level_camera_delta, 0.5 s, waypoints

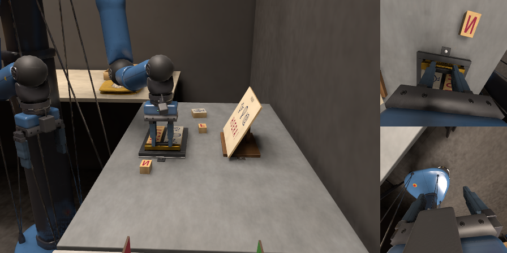R -382 376 771, 0 100 0, -52 0 -85, 94. L -82 392 903, 0 100 0, -100 0 4, 39. Base. Camera 439, 0 35 94, 100 -1 0

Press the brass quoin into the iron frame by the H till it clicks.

R500500500 L500503498500500500488 B500500500
